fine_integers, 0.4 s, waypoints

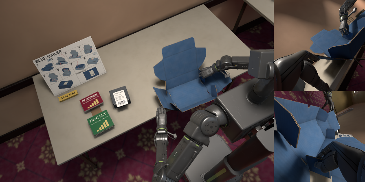R 449 -126 827, 35 -4 -94, 7 100 -1, 0, tips 12 32 104, 17 41 104, 2 42 103, -10 41 101, -23 41 92. L 327 255 833, 55 -30 -78, -68 37 -63, 81, tips 12 11 103, 17 -86 105, 3 -90 105, -11 -91 102, -23 -86 87. Base. Camera -138 546 2112, 48 -15 -87, -43 -90 -9
44884,-12624,82703,883,27845,-347,0,1178,3190,10361,1717,4145,10422,176,4151,10320,-1046,4143,10062,-2315,4090,9183,32694,25491,83274,-13743,23002,-8202,8060,1245,1128,10297,1726,-8571,10530,344,-9019,10540,-1072,-9083,10210,-2331,-8559,8700,0,0,0

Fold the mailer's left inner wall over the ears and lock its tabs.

43597,-11418,81338,2461,27825,-758,0,1728,6340,8584,1617,2345,9422,409,3310,9895,-946,4043,10063,-2338,4023,9158,32735,25460,83271,-13737,23008,-8188,8060,1251,1120,10325,1738,-8926,10380,350,-9030,10460,-1066,-9080,10213,-2391,-8788,8540,0,-7,-4
